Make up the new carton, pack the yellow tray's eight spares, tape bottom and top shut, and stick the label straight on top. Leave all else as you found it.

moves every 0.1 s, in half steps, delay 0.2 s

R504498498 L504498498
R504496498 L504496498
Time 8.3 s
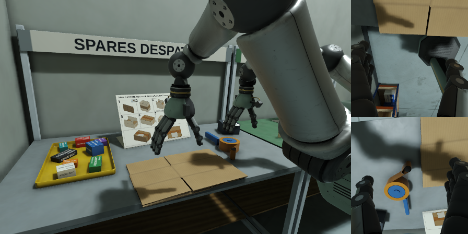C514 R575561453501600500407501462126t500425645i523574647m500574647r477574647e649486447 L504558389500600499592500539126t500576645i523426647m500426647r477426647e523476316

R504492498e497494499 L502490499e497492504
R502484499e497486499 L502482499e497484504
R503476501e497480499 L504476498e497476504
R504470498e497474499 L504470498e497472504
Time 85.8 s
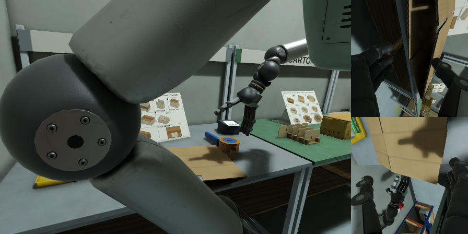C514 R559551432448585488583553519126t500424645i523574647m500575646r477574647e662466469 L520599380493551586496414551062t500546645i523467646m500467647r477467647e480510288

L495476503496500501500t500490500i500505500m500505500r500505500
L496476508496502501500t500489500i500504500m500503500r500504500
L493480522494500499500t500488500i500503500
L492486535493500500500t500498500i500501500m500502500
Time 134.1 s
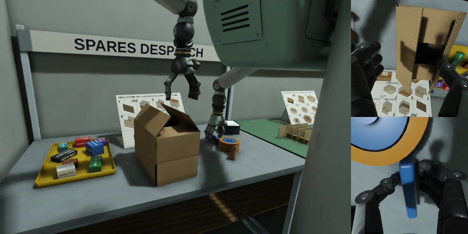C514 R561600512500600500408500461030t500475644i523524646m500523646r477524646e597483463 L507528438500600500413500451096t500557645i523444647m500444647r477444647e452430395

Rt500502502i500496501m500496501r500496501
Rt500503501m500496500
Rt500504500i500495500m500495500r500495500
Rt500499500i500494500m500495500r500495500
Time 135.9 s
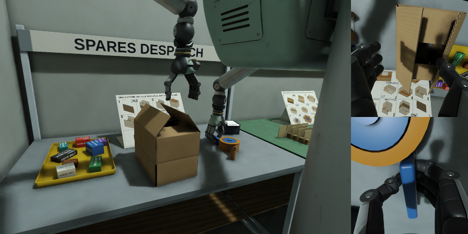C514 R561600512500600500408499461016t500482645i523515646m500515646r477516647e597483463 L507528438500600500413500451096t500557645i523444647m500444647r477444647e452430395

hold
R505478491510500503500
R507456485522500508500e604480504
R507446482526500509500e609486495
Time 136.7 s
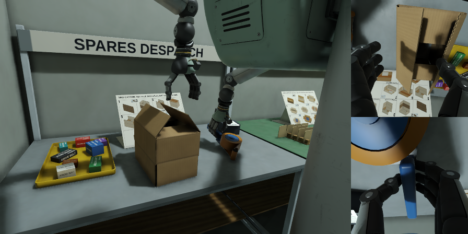C514 R564587508490596524408500460016t500482645i523515647m500515646r477515647e628477460 L507528438500600500413500451096t500557645i523444647m500444647r477444647e452430395

R519422443546500520500
R522430440544500519500
R521446447537500515500
R516460456531500513500e556508453
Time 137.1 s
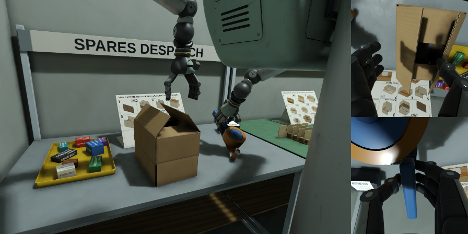C514 R567571498477581554408500461016t500482645i523516647m500515646r477515647e652472449 L507528438500600500413500451096t500557645i523444647m500444647r477444647e452430395

R515464458529500512500e543520455
R516462456528500510500e534522460
R516460456527500512500e523526467
R518458457527500512500e512532473
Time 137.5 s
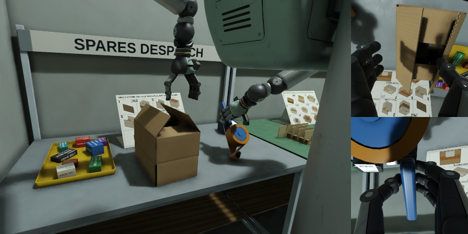C514 R571562489470565570408500460016t500482645i523516647m500515646r477515646e662475440 L507528439500600500413500451096t500557645i523444647m500444647r477444647e452430395

R515440470520500507500e517510477
R507414485
R500402494i500483492
R493404496
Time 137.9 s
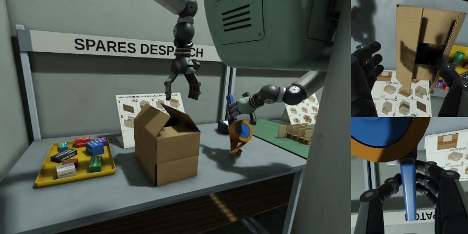C514 R574550483466553578408500460016t500482645i523516647m500515646r477515646e667475434 L507528438500600500413500451096t500557645i523444647m500444647r477444647e452430395

R488416498502488501500
R483432499499472504500
R480450499498458506500
R476466498496446507500
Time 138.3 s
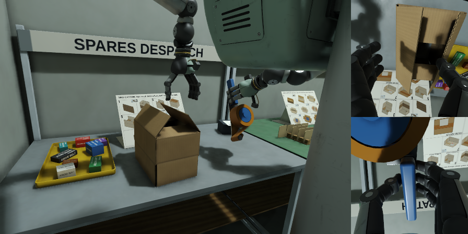C514 R571532484458552574413498451016t500482645i523516647m500515646r477515646e674461429 L506529439500600500413500451096t500557645i523444647m500444647r477444647e452430395

R470474501498440509500
R469478503501440511500
R468478504504438514500
R468478504506438515500
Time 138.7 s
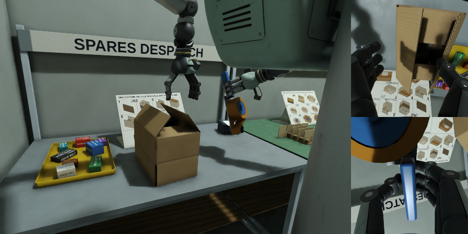C514 R565526484428548550440493421016t500482645i523516647m500515646r477515646e678453423 L507528438500600500413500451096t500557645i523444647m500444647r477444647e452430395

R466478503506440518500
R465478504506442521500
R465476504508444522500
R462478505509446523500
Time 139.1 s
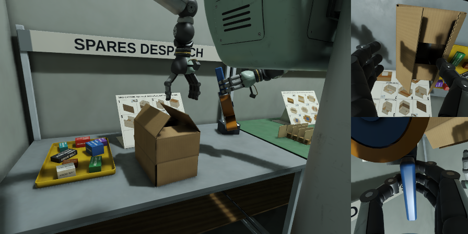C514 R557522485407534514482491402016t500482645i523516647m500515646r477515646e674458429 L507528438500600500413500451096t500557645i523444647m500444647r477444647e452430395

R462478505509446526500
R462478502510446529500e426544571
R462478502510450532500e415540572
R459478502511450533500e403544568
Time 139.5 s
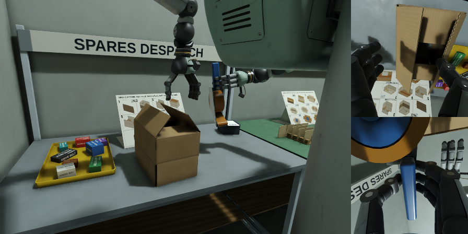C514 R549517486404515476524498403016t500482645i523515646m500515646r477515646e662468442 L507529439500600500413500451096t500557645i523444647m500444647r477444647e452430395

R470484498508464525500
R485490496504484511500
hold
hold
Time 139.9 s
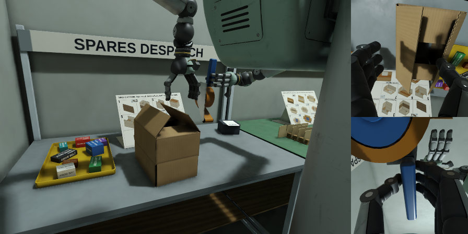C514 R543514487412500453547509412016t500482645i523516646m500515646r477515647e648474452 L506529439500600500413500451096t500557645i523444647m500444647r477444647e452430395

hold
hold
hold
R496498499
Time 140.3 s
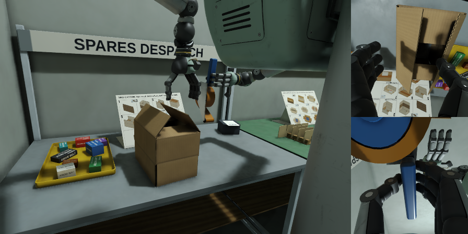C514 R543514486412500453547509412016t500482645i523516646m500515646r477515647e648474452 L507528438500600500413500451096t500557645i523444647m500444647r477444647e452430395

R497498497
R498498496502500501500
hold
hold
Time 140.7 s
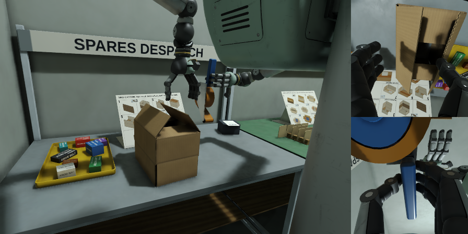C514 R543514486412500453547509412016t500482645i523516646m500515646r477515647e648474452 L506529438500600500413500451096t500557645i523444647m500444647r477444647e452430395

R461474490 L495500488
R424452485 L491502479e494488492
R405442482503498500500 L487502476e495482490
R408444482 L485502474e495484490
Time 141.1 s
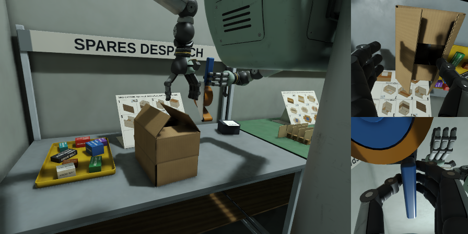C514 R535510485412500453547509412016t500482644i523516646m500516647r477515647e645474453 L506529437500600500413500451096t500557645i523444647m500444647r477444647e451429394

R411444482504500498500 L489502475500502500500
R414444484 L491502477
R414444484501500498500 L492500478
R412446483501500498500 L490502478
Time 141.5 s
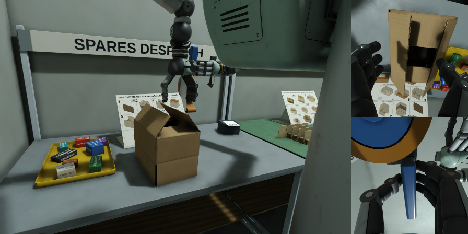C514 R515498482412502452548510413016t500482644i523516646m500516647r477515647e636472458 L503530432500600500412500452096t500557645i523444647m500444647r477444647e448427392

R412446483 L488502477
R411444482503500500500 L488502477
R412444483 L489502475500502500500
R419448484503500500500 L491502477
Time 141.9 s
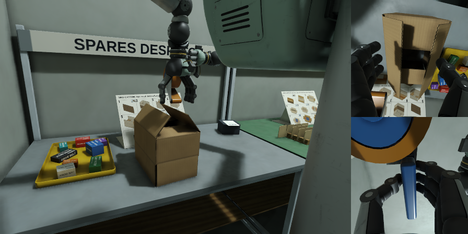C514 R495487480413503451549510413016t500482644i523516646m500516647r477515647e624471463 L501530428500600500412500452096t500557645i523444647m500444647r477444647e445427390

R451468490 L494500485
R484486494
hold
R505496497
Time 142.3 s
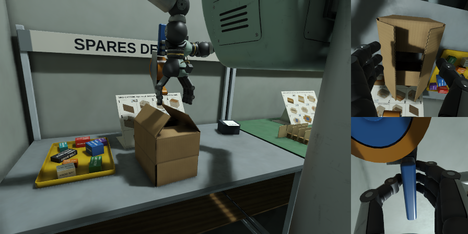C514 R484481478413504451549510413016t500482644i523516646m500516647r477515647e615469465 L499531425500600500412500453096t500557645i523444647m500444647r477444647e444427388

hold
hold
R500496494 L495500496
L495500496
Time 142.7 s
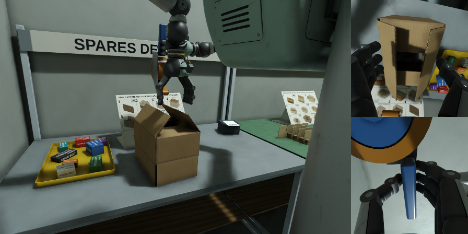C514 R484481478413504451549510413016t500482644i523516646m500516647r477515647e615469465 L500531425500600500412500453096t500557645i523444647m500444647r477444647e444427388

L498498496
hold
L500498497
hold
R500498494 L497516497t500495500i500502500m500502500r500503500
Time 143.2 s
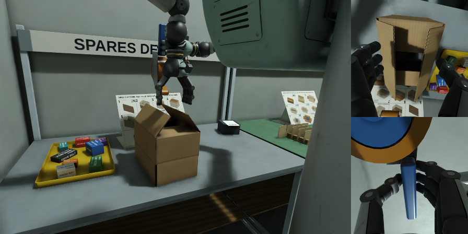C514 R484481478413504451549510413016t500482644i523516646m500516647r477515647e615469465 L499531425500600500412500453096t500557645i523444647m500444647r477444647e443427388

L497558500500502500500t500492500i500506500m500506500r500506500
R493504489503500500500t500528486m500483493 L496582502t500489500i500509500m500509500r500509500e505552522
R483518480504500501500 L497570500t500490500i500511500m500511500r500511500e506542518
R475530471507502504500 L498544499i500512500m500511500r500512500
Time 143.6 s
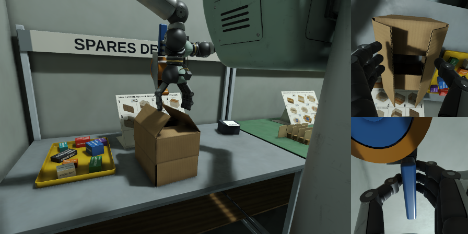C514 R484481477413504451549511413016t500482644i523516646m500516647r477515647e615469465 L499542426500600499411500454084t500551645i523449647m500449647r477449647e444434391

R473536467507502504500 L500536494t500501500i500501500m500501500r500501500
R475536471506502502500 L500532494i500496500m500496500r500496500
R481546476504500501500 L498530496t500496500i500501500m500501500r500501500
R488550480503500503500 L500528497t500495500i500504500m500504500r500504500
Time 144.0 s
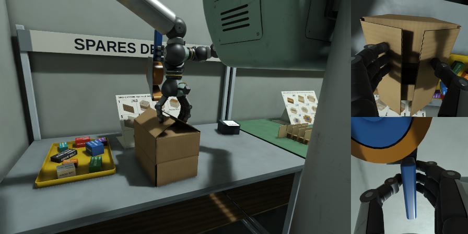C514 R478490472412505453548516413016t500482644i523516646m500515647r477515647e612473465 L499550426500600500411500454076t500549645i523454647m500455647r477455646e444439393

R491552482 L500530497t500494500i500506500r500506500
R492542485 L500526497t500493500i500506500m500506500r500506500
R495520490 L498518496t500492500i500506500m500506500r500506500
R498502496503500500500 Lt500491500i500507500m500506500r500507500
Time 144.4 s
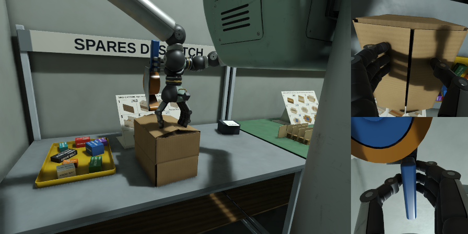C514 R476501468412504452548517414016t500482644i523516646m500516647r477515647e610478464 L499554426500600500411500454070t500545645i523458646m500458646r477458646e445443394

Lt500489499i500507500m500507500r500507500
Lt500488499i500507500m500508500r500506500
Lt500487499i500507500m500508500r500506500
Lt500486498i500508499m500509499r500507499
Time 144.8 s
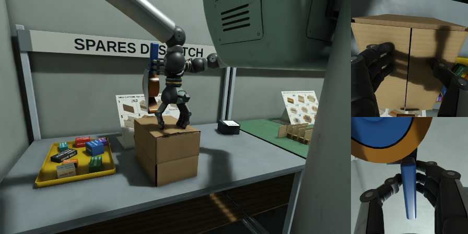C514 R476501468412505452548517414016t500482644i523516646m500516647r477515647e610478464 L499555426500600500411500453062t500542645i523463646m500461646r477464646e445443394

R500496500 Lt500486498i500507499m500509499r500506499
Lt500486498i500506499m500508499r500505499
R501496498 Li500503500r500502500
R501496496502500501500 Lt500496500i500500501m500502500r500499500
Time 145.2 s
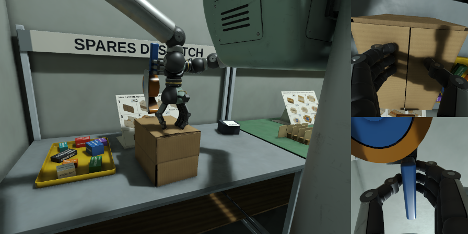C514 R476501468412505452548517414016t500482644i523516646m500516647r477515647e609478464 L499555426500600500411500454045t500531643i523470645m500468646r477471645e445443394

Lt500502501i500497501m500500501r500497501
R500498497 Lt500506502i500496501m500498501r500495501
R500504500 Lt500507502m500497501
R500512500502502501500 Li500496501
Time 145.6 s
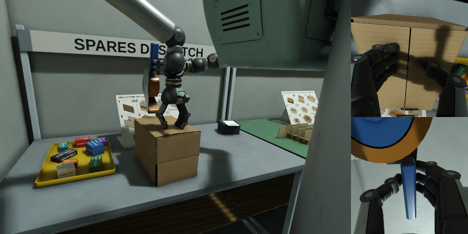C514 R476501468412505452548518414016t500482644i523516646m500516647r477515647e610478464 L499555426500600500411500454041t500527643i523470646m500469646r477470646e445443394

R502518501 Lt500507502i500496501m500496501r500497501
R502518501503502500500 Lt500507501
R500510500 Lr500497500
hold
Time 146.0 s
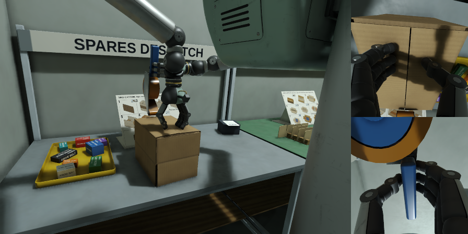C514 R476505469412505454546518413016t500482644i523516646m500516647r477515647e609479463 L499555426500600500411500454044t500530644i523468646m500468646r477467646e445443394

R500498497 Lt500505501i500497500
Lt500505501m500497500
hold
hold
R500498497
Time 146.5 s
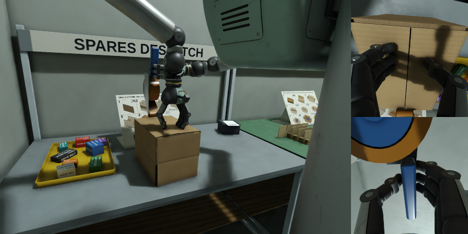C514 R476506469411505454546518413016t500482644i523516646m500516647r477515647e609480463 L499555426500600500411500454048t500532644i523467646m500467646r477465646e445443394

R500500497
R498502496
R498502496
R500500497 Li500498501
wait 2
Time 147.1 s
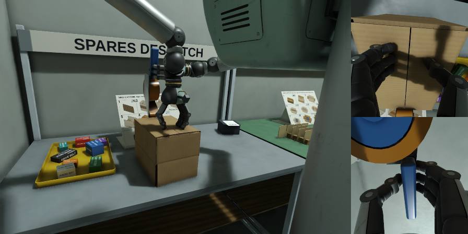C514 R476506469411505454546518413016t500482644i523516646m500515647r477515647e609480463 L499555426500600500411500454050t500534644i523467646m500467646r477465646e445443394

R499502502
R496506505
R498506496
R504504485
R512504473
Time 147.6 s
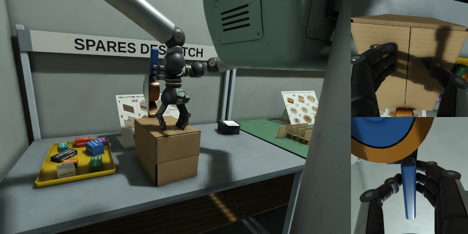C514 R476507470412505454546518413016t500482644i523516646m500515647r477514647e608480463 L499555426500600500411500454052t500535645i523467646m500466646r477465646e445444394

R518504463e527500496
R522504456e528498498
R522504456i500484494r500483493
R522504456
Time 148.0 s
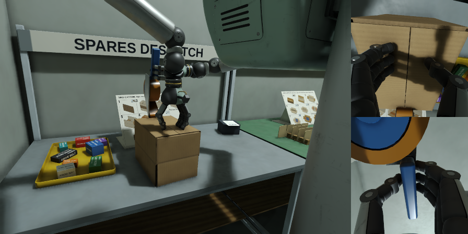C514 R479507465411505454546519413016t500482644i523515646m500515647r477515647e614480463 L499555426500600500411500454052t500535645i523467646m500466646r477465646e445444393

R521504457 L497494495t500503501i500497501m500498501r500499501
R517504465 L480462486t500519502i500481502m500482502r500483502
R513504472 L460428476t500546494i500454495m500456496r500456496e464446459
R509504477 L433436467t500559483i500441485m500446489r500441485e447448439
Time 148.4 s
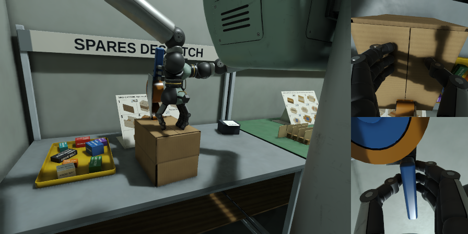C514 R483507456411505454546519413016t500482644i523515646m500515647r477515647e620480461 L498554426500600500411500454055t500537645i523464647m500464647r477464647e443442392

R508504478 L411464459t500550480i500454484m500451481r500456485e439468427
R506504481 L400482457500500500500i500472484m500470483r500473485
R506504481 L397488457t500516489r500487491
R508504481 L397490457t500505496i500494495
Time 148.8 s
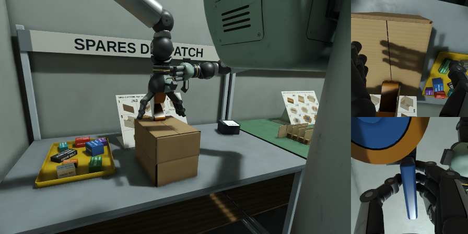C514 R485507453411505454546519413016t500482644i523515646m500515647r477515647e623481461 L482543419500600500411500454126t500592633i523406635m500407636r477407636e430433376

R512504476 L403490463t500505495e455492417
R516504472 L419492481r500499499
R517504467 L436494504
R520506464 L459496530
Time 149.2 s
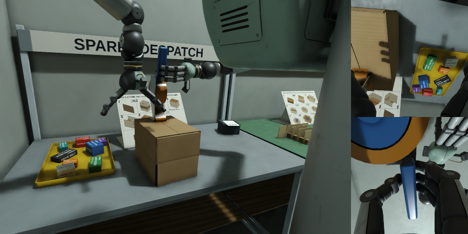C514 R487507449411505454546519413016t500482644i523515646m500515647r477515647e625480460 L460541411500600500411500454126t500601627i523398629m500398629r477398629e420432358

R524506463 L476496550
R525506458 L484498560
R526506454 L486498559
R526506451 L490498555e522498542
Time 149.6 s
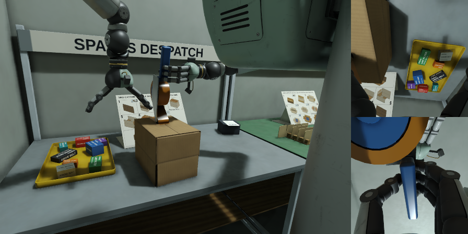C514 R491507441411505454546520413016t500482644i523515646m500515647r477515647e630481458 L452541419500600500411500454126t500602625i523397629m500398629r477398629e421433362

R527506450 L496498549e523498541
R527506450501500498500 L501498543e521502537
R526506451503500500500 L510500537e521506537
R526506451503500500500 L518502531e521504534
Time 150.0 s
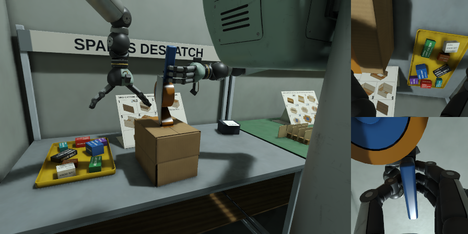C514 R496507431411505454546520414016t500482644i523515646m500515647r477516647e636481456 L450541431500600500411500453126t500602625i523397629m500398629r477398629e426433370

R526506451503500500500 L525502526
R526506451504500501500 L529502525
R526506451504500501500e515498492 L529502525
R526506451506500502500e515498492 L536504525
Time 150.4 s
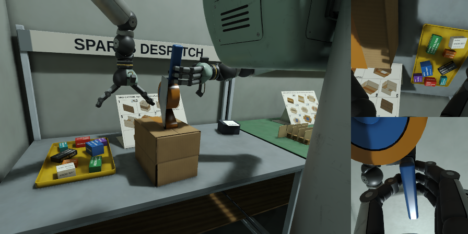C514 R501507422411505454545524414016t500482644i523515646m500515647r477516647e641481454 L454541438500600500411500453126t500602625i523397629m500398629r477398629e431434377

R524506450507500504500e516502490 L548508530
R526508451512500505500 L566514537
R526508451518500507500 L583520544
R524508453521500510500 L593524545
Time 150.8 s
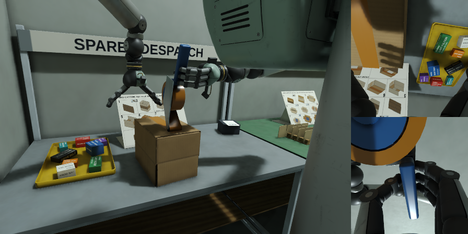C514 R506508412411505455544531416016t500482644i523515646m500515647r477516647e645481451 L463543445500600500412500453126t500602625i523397629m500398629r477398629e438436386

R522506458519500508500 L587526542
R516502469512500505500 L558532528e552522541
R507500480t500527487r500482492 L525538511e530522523
R499500489502500501500 L504542501503502500500
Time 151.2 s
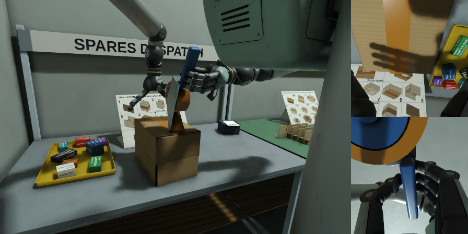C514 R511509403410505456542545421016t500482644i523515647m500515647r477516647e648482449 L482549455500600499411500454126t500602625i523397629m500398629r477397629e451442397

L498546496
L497544497
L500540497
L500524497
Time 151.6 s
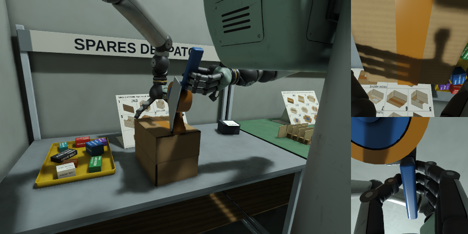C514 R511509402410505456541547422016t500482644i523515647m500515647r477515647e648483449 L484559456500600500411500454126t500602625i523397629m500398629r477397629e453448399

hold
hold
Lm500502501r500502501
Lm500506504r500506504
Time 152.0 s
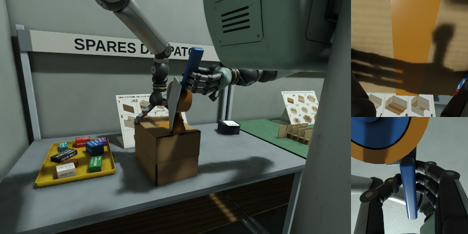C514 R512509402410505456541547422016t500482645i523515647m500515647r477515647e648483449 L484563455500600500411500454126t500603625i523397628m500397628r477397629e453450400

Lm500501500r500510506
Lt500495504i500503502m500501501r500500501
Lt500494505m500499500r500497498
hold
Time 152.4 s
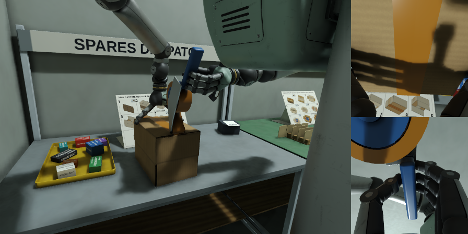C514 R512509402410505456541547422016t500482645i523515647m500515647r477515647e648483449 L484563456500600501411500454126t500603624i523398629m500400630r477401631e453450399

Lm500502502r500501501
Li500502502m500504503r500502502
hold
R501500496
hold
R498502496
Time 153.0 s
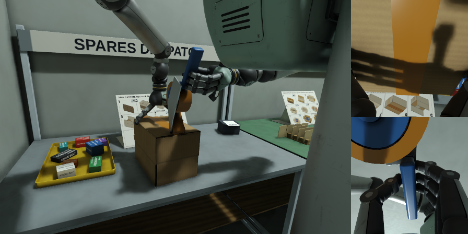C514 R512509402410505456541547422016t500482645i523515647m500515647r477515647e648483449 L484563455500600500411500454126t500602626i523398629m500399630r477399630e453450400

hold
R500500497498500499500
Lt500496503i500503503m500502502r500501501
R509508477513500506500
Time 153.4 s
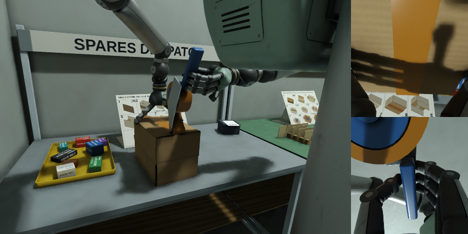C514 R512509401410505456541547422016t500482645i523515646m500515646r477515647e648483449 L484563455500600500411500454126t500602626i523398629m500399630r477399630e453450400

R529524438535500517500
R541534417547500524500e517520477
R540534421545500525500
R529530438537498521500
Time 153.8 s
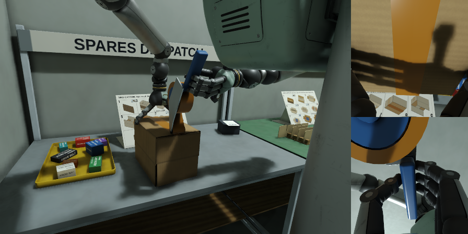C514 R516513393410505456537562431016t500482645i523515647m500515646r477515647e651485445 L484563455500600500411500454126t500601626i523398629m500398629r477398629e453450399

R518528457528498516500
R512528471522500511500i500481492r500485493
R511530475521500510500
R511530475521500510500
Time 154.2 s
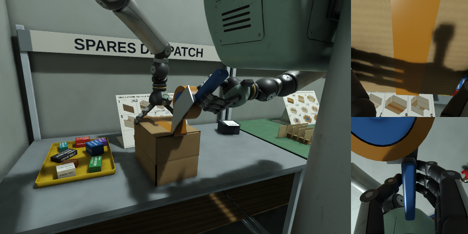C514 R522520382410503457528582449016t500482645i523517647m500515647r477514646e652490442 L484563455500600500411500454126t500601626i523398629m500399630r477398630e453450400

R511532478522500511500
R511532478522500511500
R511532478521500510500
R508532478521500510500
